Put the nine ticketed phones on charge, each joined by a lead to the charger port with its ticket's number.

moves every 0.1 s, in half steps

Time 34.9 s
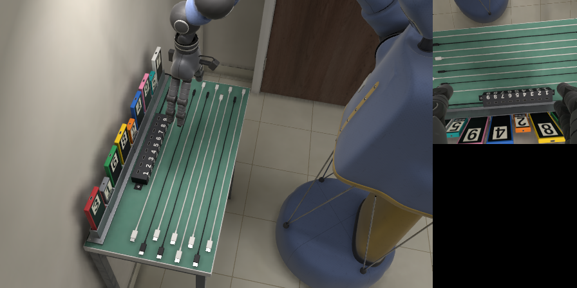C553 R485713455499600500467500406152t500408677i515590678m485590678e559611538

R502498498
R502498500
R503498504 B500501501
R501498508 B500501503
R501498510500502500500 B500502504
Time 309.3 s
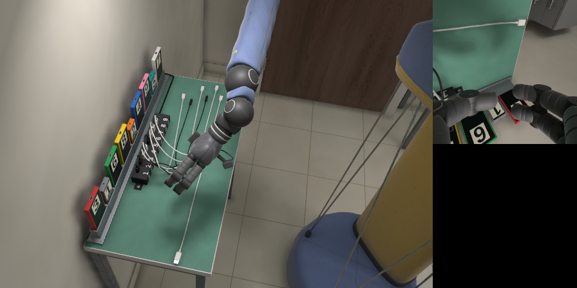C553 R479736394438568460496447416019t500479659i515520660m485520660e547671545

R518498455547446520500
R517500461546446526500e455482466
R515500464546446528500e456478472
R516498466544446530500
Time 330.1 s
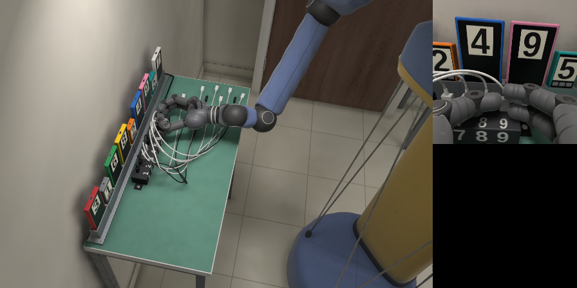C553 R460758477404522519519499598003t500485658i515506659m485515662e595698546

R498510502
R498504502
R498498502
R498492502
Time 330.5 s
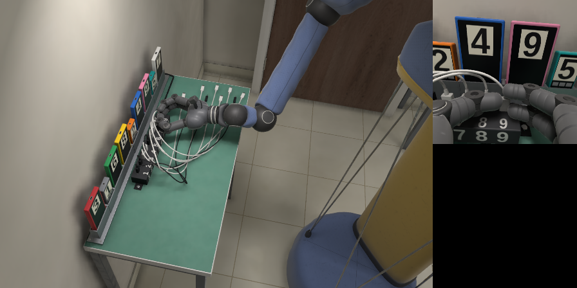C553 R460758477404523519519498598003t500485658i515506659m485515662e596698546

R498490502
hold
hold
R500498500
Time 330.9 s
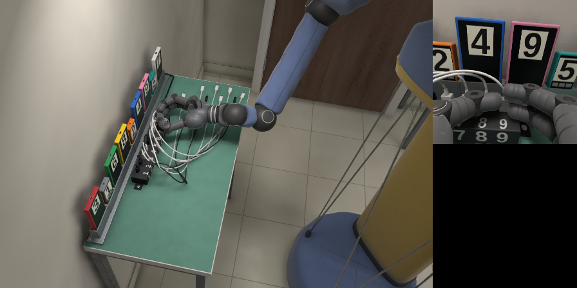C553 R460758477405523519519498598003t500485658i515506660m485515662e596698547

R502504500
R502502500
R502498500t500510495m500489494
Rt500506496i500498497m500493495
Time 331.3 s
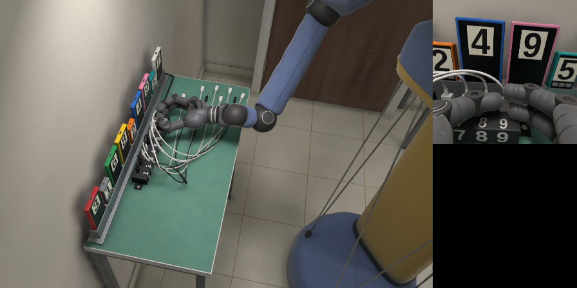C553 R460758477404522519519498598003t500485658i515506660m485515662e596699546

Rt500499499i500506500m500499498
Rt500494500i500512500m500504498
Rt500494501i500512501
R502496500t500494502m500504500
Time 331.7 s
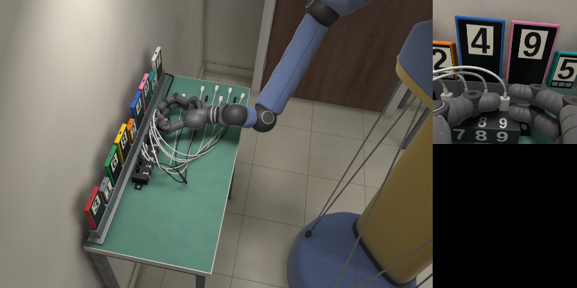C553 R460758477405523519519498598010t500483657i515514659m485516660e596699546

Rt500495502i500503501
Rt500495502
hold
hold
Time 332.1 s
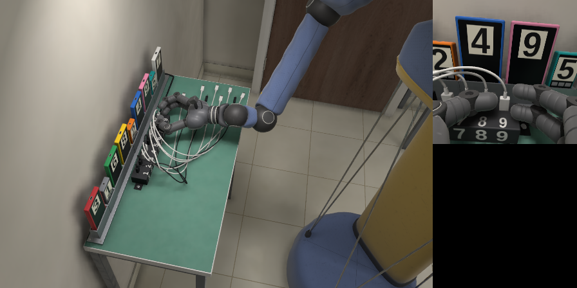C553 R460758477405523519519498598018t500479658i515520661m485519660e596699546

hold
R510492499
R520490495t500498502e501496506
R524488495t500500501
R527484494502498500500t500502499
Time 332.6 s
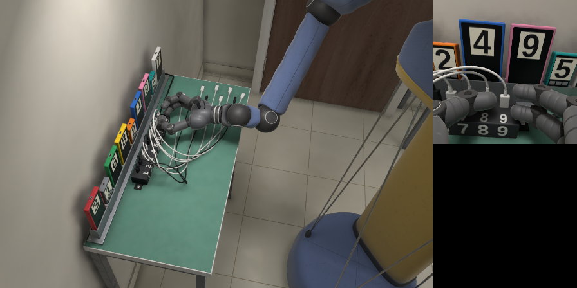C553 R462758477405523519519498598020t500477660i515519661m485519660e597698547

R542466495502484498500
R556446495501470496500t500502499
R551440503505462491500e490374622
R530444516514458484500e488356625
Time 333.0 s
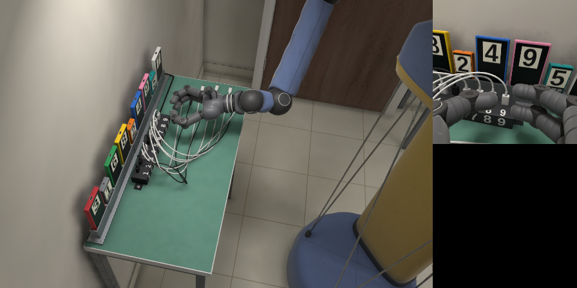C553 R472749476404526504503495600018t500479659i515519661m485519660e598683563

R512452527519458479500e485346615
R500462528521462479500e476354594
R493470525520468481500e467366571
R491474523518472482500e457370556
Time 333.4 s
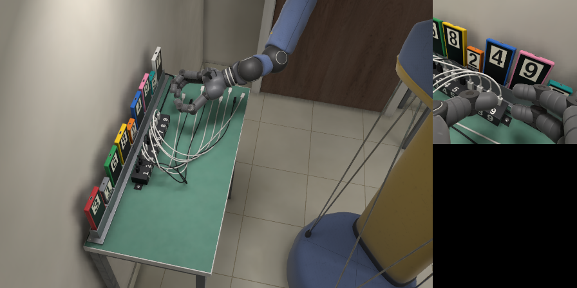C553 R473742481410540484476483595018t500479659i515519661m485519660e594656582

R491476525518474482500
R493476525520474481500
R493478525520474481500
R493480523520474481500
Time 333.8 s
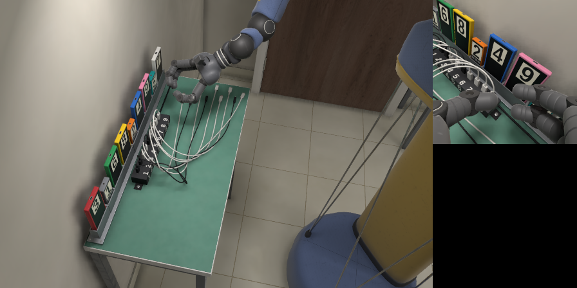C553 R471738485418552476459476588018t500479659i515519661m485519660e580628590

R495482523522472481500
R507492525527468476500
R520506526532464470500
R526512527536460467500
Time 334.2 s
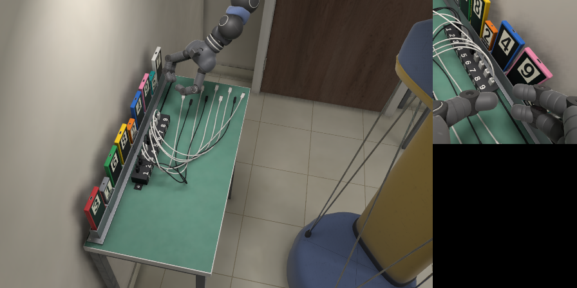C553 R472738491435570470435469569018t500479659i515519661m485519660e564600588

R526514529536458465500
R526516527534462465500i500499499m500499500
R521516523528470470500t500503498i500496498m500497498
R521516519525476473500t500501500i500499500m500499500
